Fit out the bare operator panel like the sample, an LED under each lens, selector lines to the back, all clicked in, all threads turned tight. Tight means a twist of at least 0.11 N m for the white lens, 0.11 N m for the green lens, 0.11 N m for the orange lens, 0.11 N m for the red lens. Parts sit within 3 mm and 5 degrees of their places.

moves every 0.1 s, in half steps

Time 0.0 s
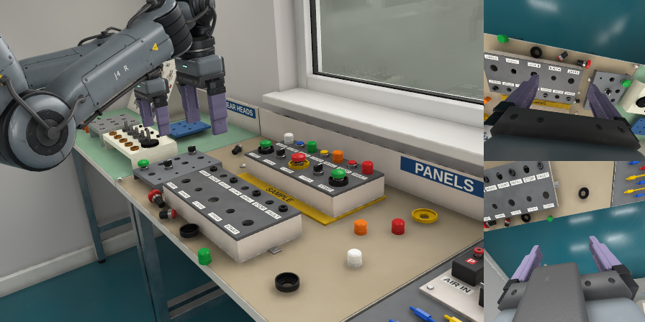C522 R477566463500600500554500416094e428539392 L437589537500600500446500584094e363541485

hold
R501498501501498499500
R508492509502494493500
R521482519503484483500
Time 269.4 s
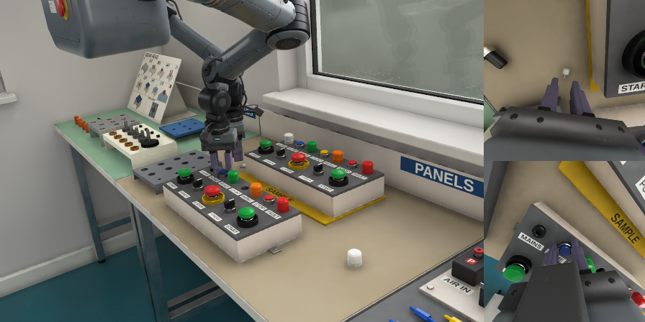C522 R474634560500600499599500487028e521529517 L483642609500600501519501402025e432525636

R500510500
R500498500
R500494500
hold
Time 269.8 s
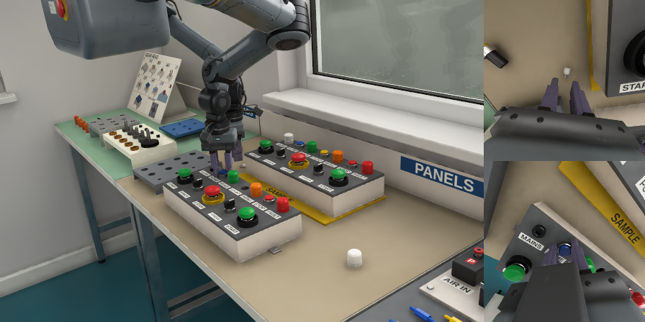C522 R474634560500600499599500487027e521529517 L482642610500600501519501402025e431525637

hold
hold
R500496500500500500511
R500498500
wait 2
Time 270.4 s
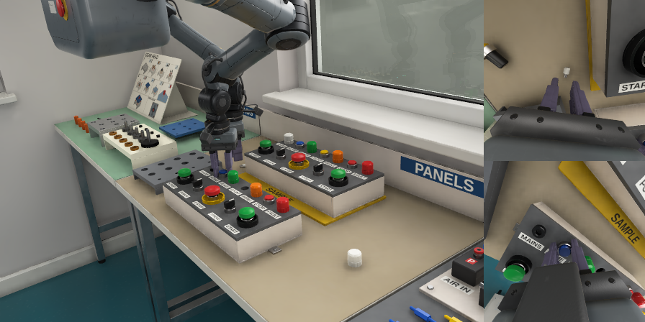C522 R474634560500600499599500487027e521529517 L482641610500600501519501402025e432525637

hold
R500500500
hold
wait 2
R500488500e504488504 L499512499
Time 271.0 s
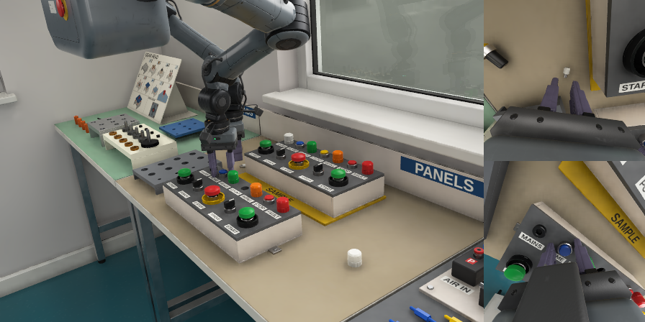C522 R474633560500600499599500487038e521529517 L482642610500600501519501402025e432525637

R500472500e510480504 L499524499499502499500
R501456499e514474503 L499534499
R500446500 L500536500500500500475
R500452500 L500528500
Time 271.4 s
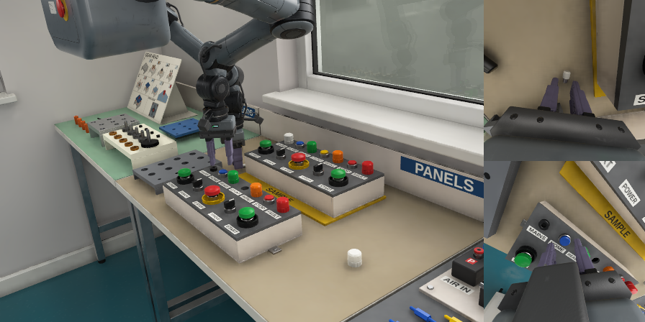C522 R474623560500600499599500487038e524524517 L482649609500600501519501402025e432529634

R500466500 L501516501
R500482500
hold
hold
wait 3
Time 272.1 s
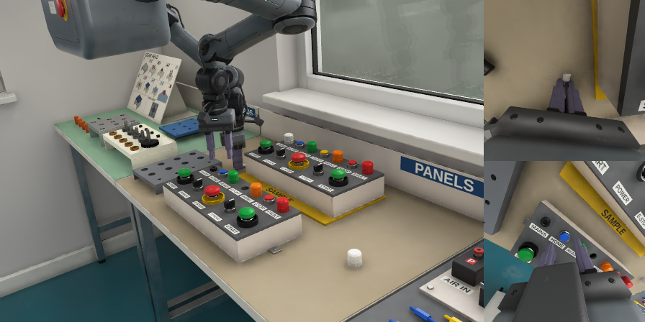C522 R474620560500600499599500487038e525521517 L482650609500600501519501402008e433530634

R508484500505506511489 L499480499
R518466499511512523500 L499456499499502499500
R533460496514514529500 L507438496496508490500
R533460496515514530500 L506430492492516483500
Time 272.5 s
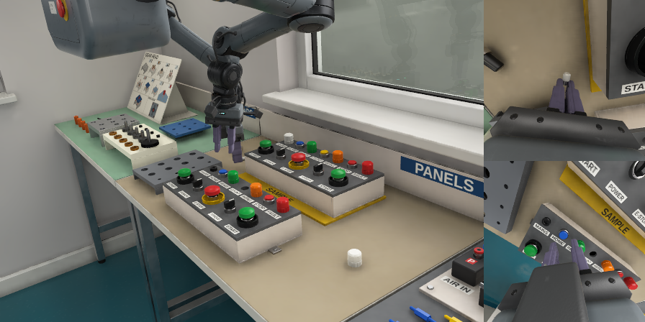C522 R478614560486599506597515480027e535520506 L483642609503600500516499401008e429525638

R533460496513514531500 L503428483489522477500e445454536
R534462495512514533500 L505430473489522474500
R537464495511514531500e537494412 L508434462489522474500
R538466494509512533500e529492417 L508440454492522474500
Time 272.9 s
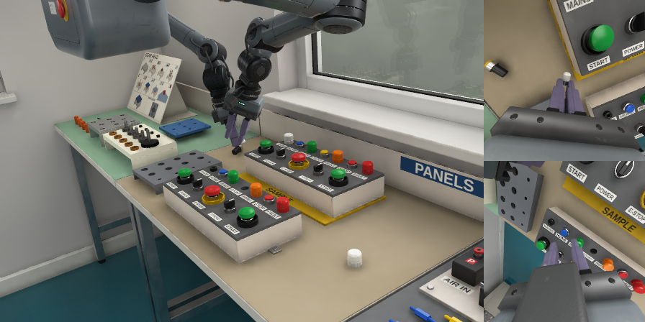C522 R485606559465592518588539473027e546519486 L484626603521597490499490400008e417517644

R540468495509512533500 L508446448494522473500
R541470494509512533500 L507452441494522473500
R543474495508512534500 L506462434495520472500
R541480497506512533500 L507468429495520472500
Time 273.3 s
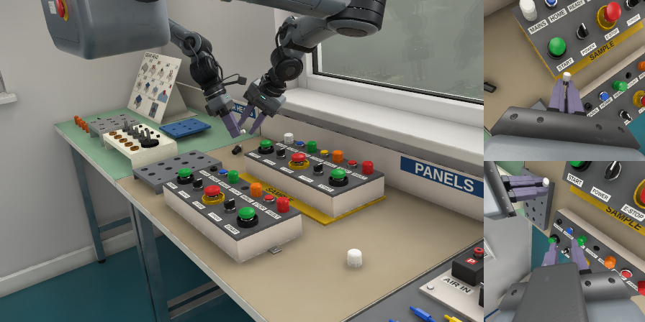C522 R493600558447581527575559469027e549520470 L485616592536592483482488402008e408515646

R517502503507508524500 L506474428496520470500
R490520513504504516500 L507478427496520470500
R483520511 L505486424499518470500
L506490425499518470500e496532490
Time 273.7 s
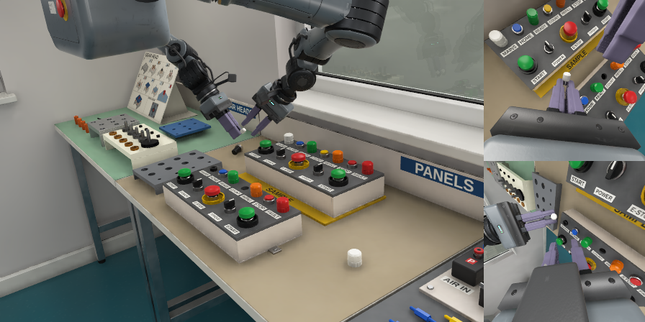C522 R495601559436570532562571468027e548524467 L487611576552582474465492407008e404520644

L507496432499516473500e502534487
L505500445501512477500e503534486
L502502470500506486500e502522490
L500500492
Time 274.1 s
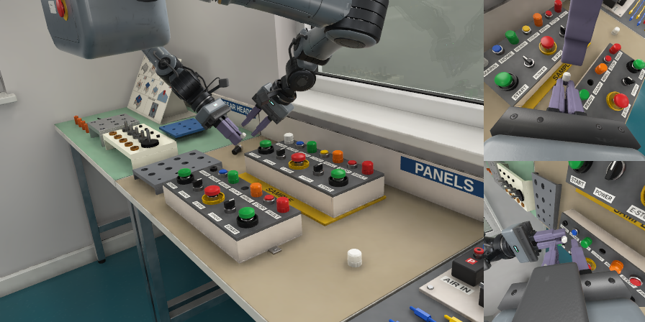C522 R495601559436570532562571468027e548524467 L488610563563571468455500411008e405526642

hold
hold
hold
R493506504
R488512508499500499500
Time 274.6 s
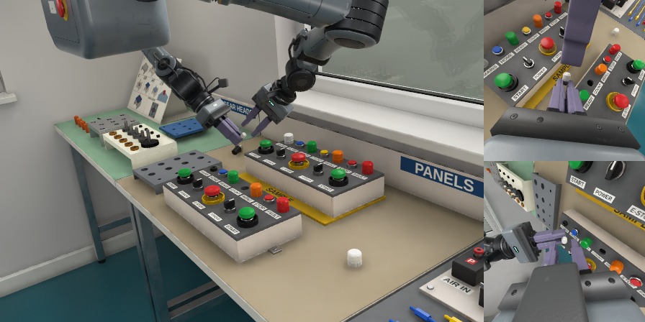C522 R495601559437570532562571468027e547524468 L488610563563570468455500411008e405526642

R486516508
R487514507
R489514505
R491512505500500500473
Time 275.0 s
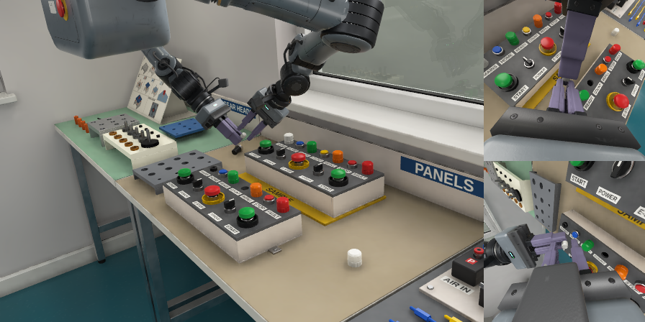C522 R492605561437571532563571467027e546526470 L488610563563570468455500411008e405526642

R493508504
R494506503
R497504503
hold
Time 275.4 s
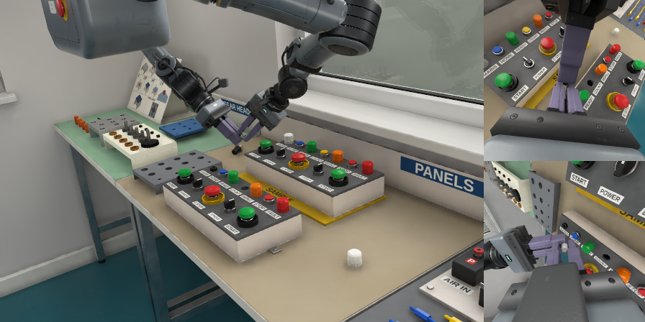C522 R490606562437571531563571467013e546527472 L488610563563571468455500411008e405526642

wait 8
L499500499500500500514
hold
hold
hold
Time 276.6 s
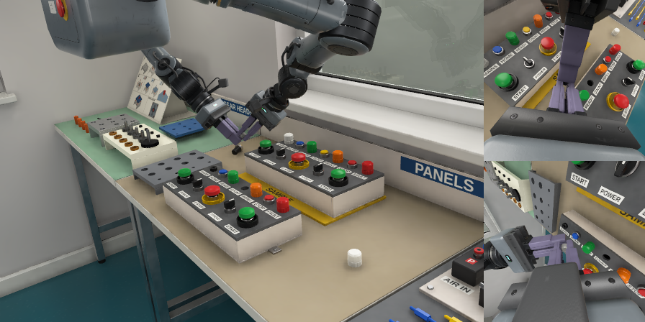C522 R490606562437571531563571467011e546527472 L488610563563570468455500411008e405526642

L500500500
hold
R500500500 L494492506
L480476511
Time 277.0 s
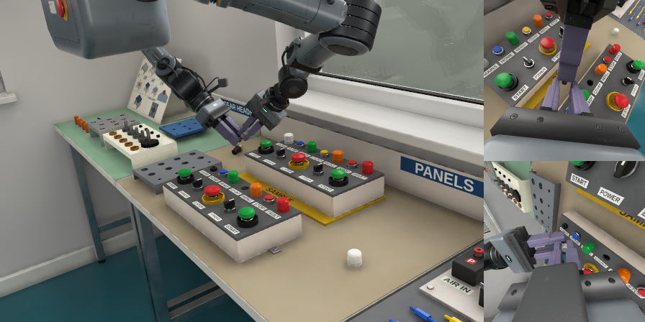C522 R491606562437571532563571467011e546527472 L488610563563570468455500411022e404526642

L467466523500498503516
L464466537498496507500
L472478555495490515500
L484498570495484524500
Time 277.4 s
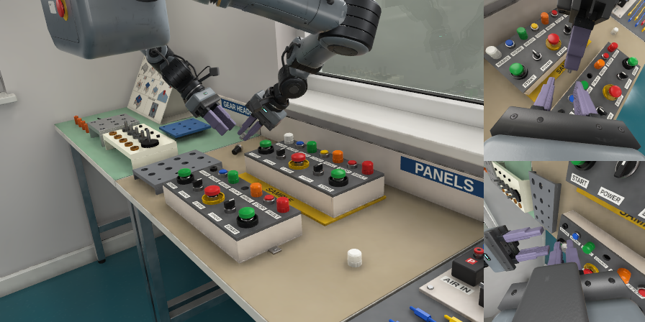C522 R490606562437571532563571467011e546527472 L480603571560574470459496409038e394517645

R490502504497498491500 L494516583495480527500
R474506511493496481500 L498524588497478528500
R459510517491496473500 L498528585497476528500
R454516519488494467500e488486575 L500530583498476527500e520482506
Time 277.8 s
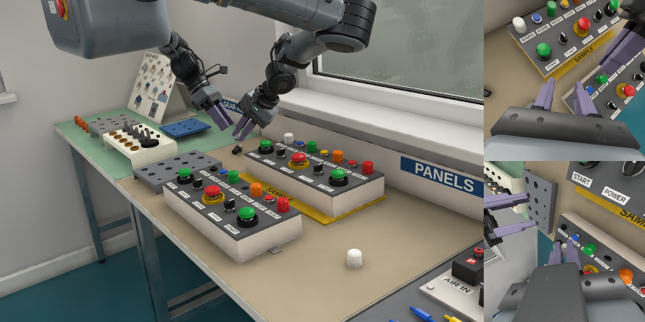C522 R485607564445579527572561466011e545527478 L479607589548584476476486404038e393511646

R456520517487494466500 L501532582498476527500
R457522519487494466500 L504532585501476527500
R456526517487492466500 L502536581501476527500
R459532515487492466500 L501538579501474524500
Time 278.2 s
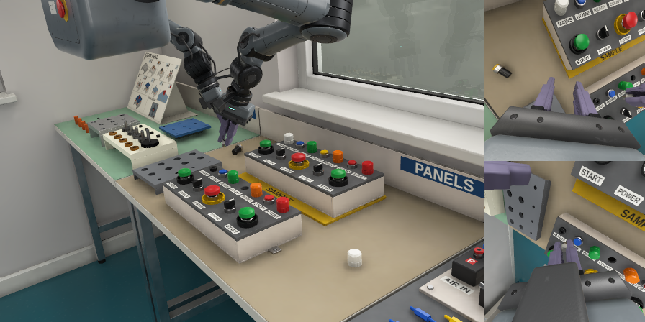C522 R477612568464591518585540465011e538525499 L480614605536591482495483402038e399510647

R463536516485492467500 L501540579502474526500
R466540513485492467500 L501542576504474524500
R471542511487494469500 L503544575505474523500
R477542508486494471500 L500548572505474523500
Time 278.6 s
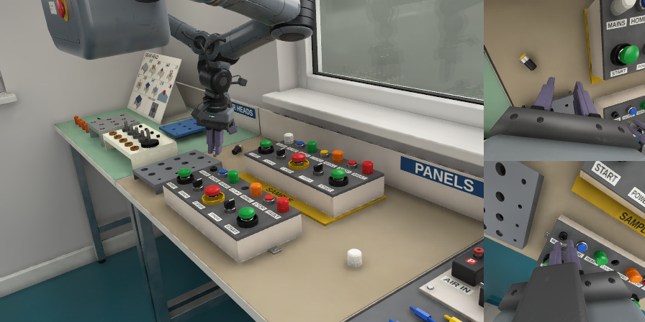C522 R469620571487599506594514468011e522525518 L480623623522597489518485403038e408512646

R484532504489494477500 L503550569508474523500
R493514504 L501554568509472521500
L502554557508474520500
L500548544507480516500
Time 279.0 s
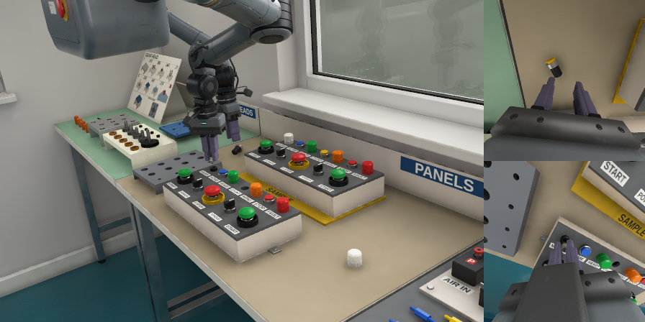C522 R466625572500600500595500470011e513526525 L480635638506600497539495408038e421518643

L499532528507472510500e534518484
L497516514504452504500e512512492
L500504503501438501500
L500500500500432500500
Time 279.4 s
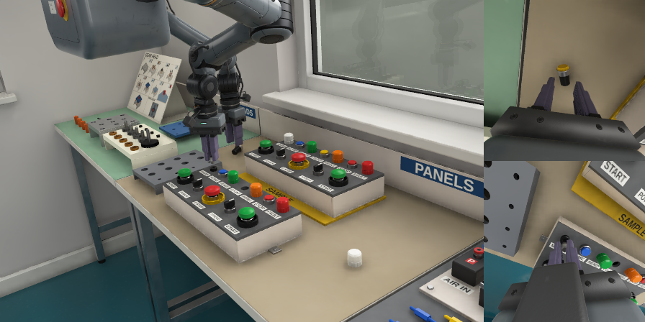C522 R466625572500600500595500470011e513526525 L480640643500600501569501428038e424522641

L500498500500448500500
L499500501500476500500
hold
hold
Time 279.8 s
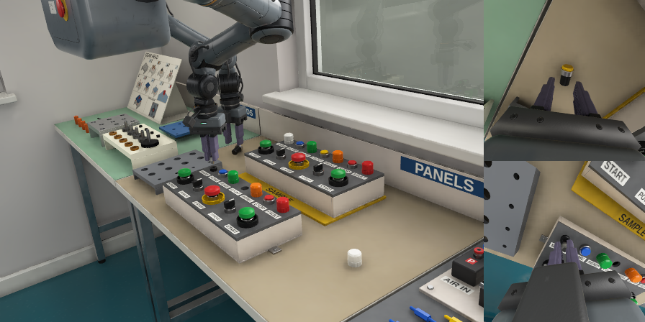C522 R466625572500600500595500470011e513526525 L480640643500600500584501446038e423523640

hold
R501508499
R501514499
R501518499
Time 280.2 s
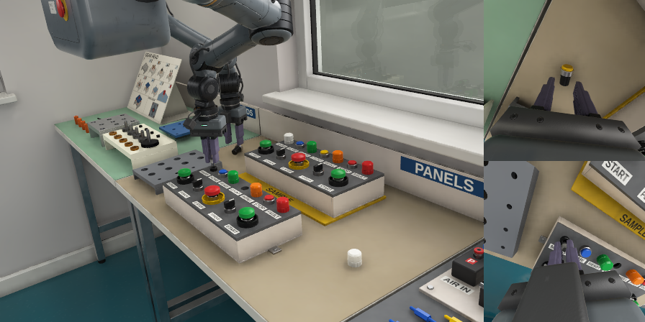C522 R466627572500600500595500470011e513527524 L480640643500600500584500446038e423523640

R500518500
R500518500
R500520500
R501520501e495518491
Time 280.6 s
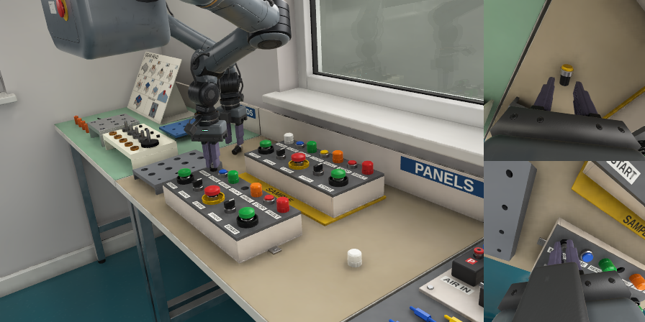C522 R466631572500600500595500470011e512529524 L480640643500600500584500446038e423523640

R500522500e493524490
hold
R500522500
hold
hold
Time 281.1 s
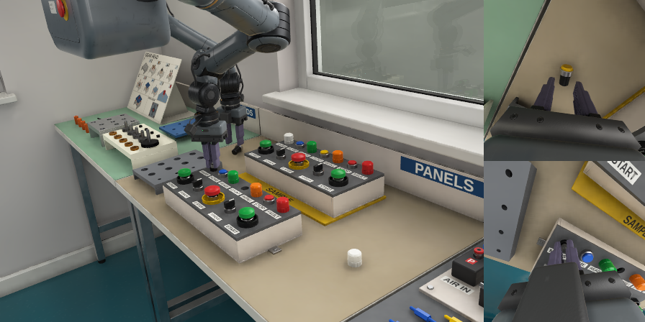C522 R466631572500600499595500470011e511531523 L480641643500600500584500446038e423523640

R500508500
R500498500
R500496500 L500498500
hold
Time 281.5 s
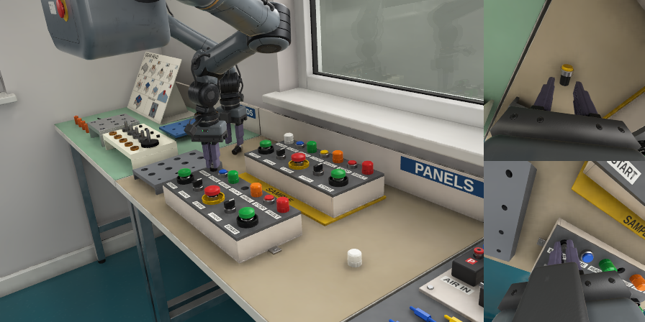C522 R466631572500600500595500470011e512531523 L480640643500600500584500446038e423523640

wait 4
R500494500
R500492500
hold
hold
R500494500500500500511
R500496500
hold
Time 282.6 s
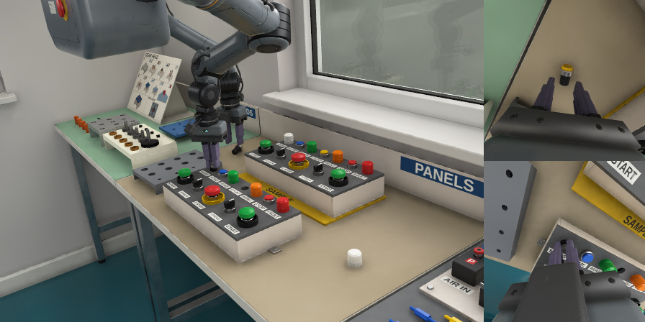C522 R466631572500600500595500470017e512531523 L480640643500600500584500446038e423523640

hold
hold
hold
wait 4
R500504500
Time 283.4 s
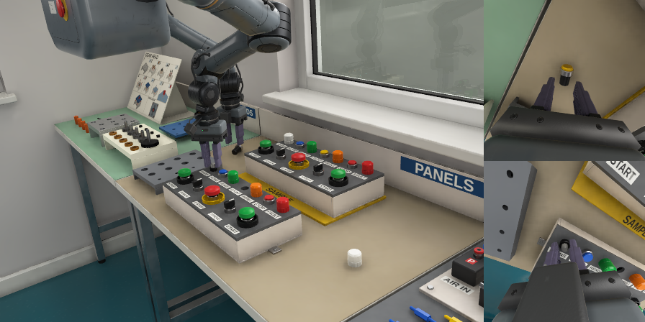C522 R466630572500600500595500470022e512531523 L480640643500600500584500446038e423523640

hold
hold
hold
R500496500 L500512497500498500500
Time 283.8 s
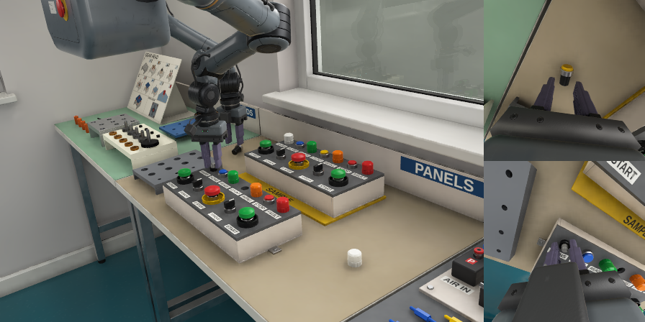C522 R466631572500600500595500470022e512531523 L480640643500600500584500446038e423523640

R500490500 L500524497
R501480499 L500530497
R501474499 L499528499
R500472500 L500524500
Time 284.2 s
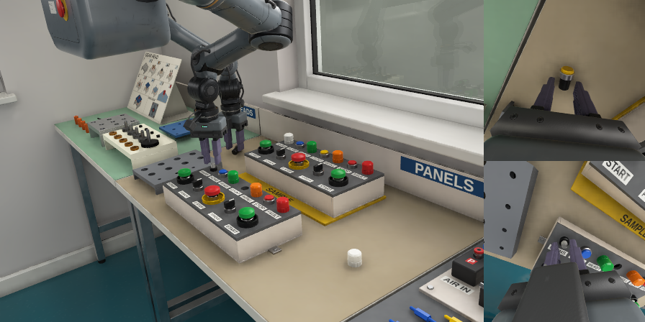C522 R466628572500600500595500470022e513530523 L480645643500600500585501447038e425527638

R499472501 L500520500500500500462
R500478500 L499516501
R500486500 L500510500
hold
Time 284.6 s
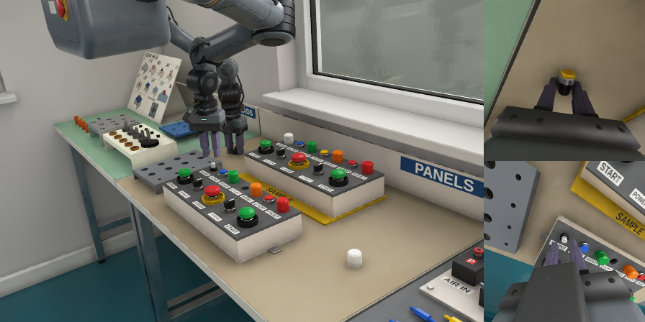C522 R466622572500600500595500470022e514528523 L480650643499600500585501447026e426529637

hold
hold
hold
hold
R513482490504502507521 L500476500
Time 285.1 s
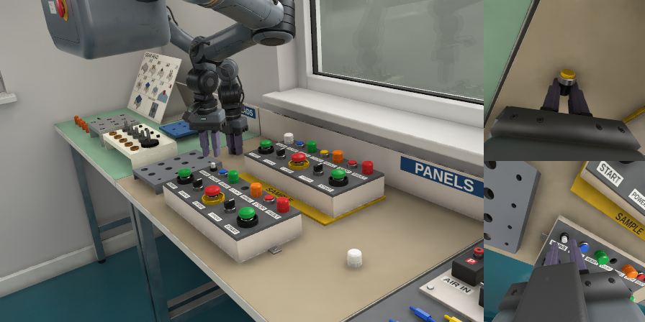C522 R466622571499600500595501470022e514528523 L480649642499600500585501447020e427529637

R529464481510506516500 L501452499499502499500
R552450470511508523500 L507434493496512493500
R560442462512508530500e603480391 L506430480495526489500
R569442456515508533500e599480369 L505432465493532484500
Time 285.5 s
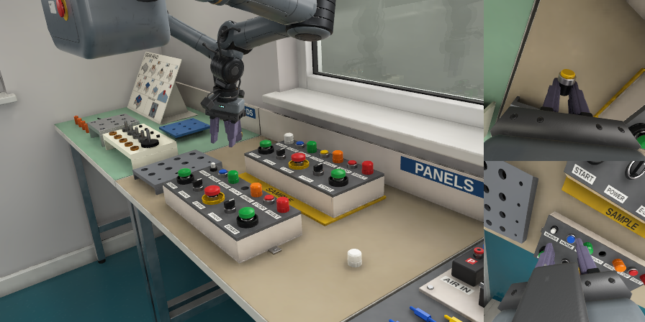C522 R478610565481598510591522465043e533525506 L481635640506600498577494436020e419521642

R573446452513508534500e582484358 L510440452495532483500
R575450451513508534500e564486353 L510448441495534483500
R577454451515510536500e546486354 L511456434496534482500
R579462449512508536500 L513464430496532482500
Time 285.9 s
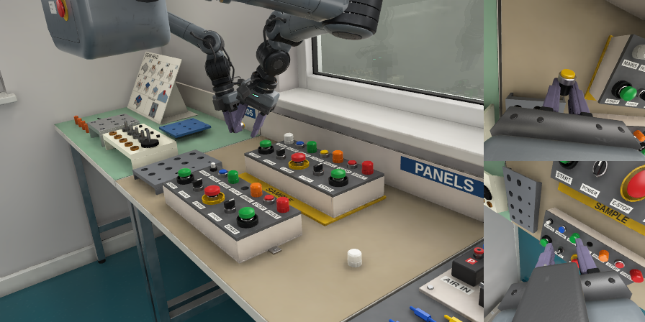C522 R495599554458588522580548463043e548521475 L483624626518598491557482419020e410515645

R573472452511506534500 L513468427496532482500
R540500473508506523500 L513472427499532482500
R504526493504504513500 L512476425500530480500e489494503
R490524504 L509478425502530479500
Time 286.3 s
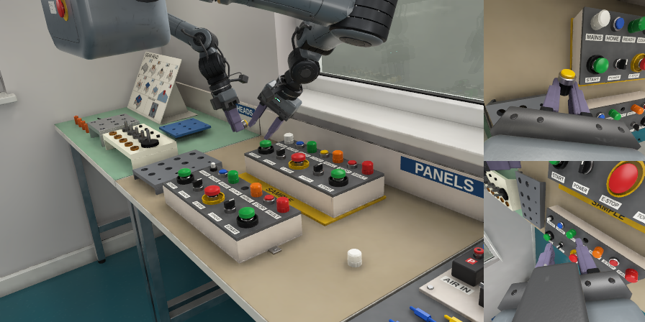C522 R501600549446579528570561463043e549522459 L486618610530594486533476409020e407514646

L513480424502530479500
L513486421502530479500
L513486421503530477500
L512488422505530479500
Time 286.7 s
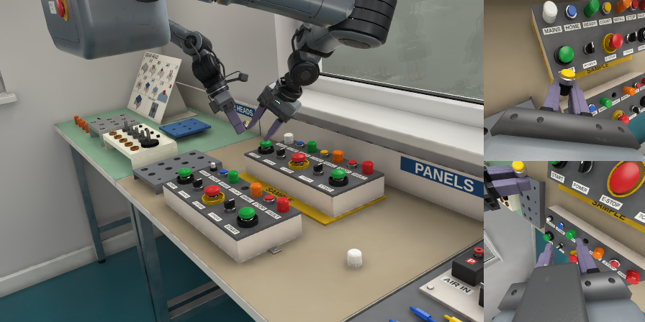C522 R501601549446579528570561463043e548523459 L489614592541589480507475403020e406516646

L513490421506530478500
L513490421506528478500
L512492420508528476500e517522492
L513492421508528476500e520524489
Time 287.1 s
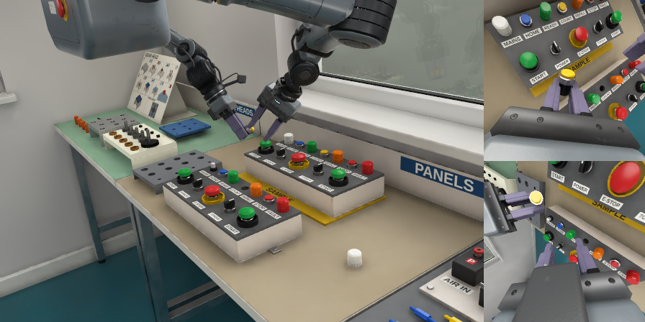C522 R501601549446579528570561463043e548523459 L492612575551582475481482404020e409520644

L513494421509526475500e520530486
L513496421509526475500
L512498422509526475500
L510500429509522478500
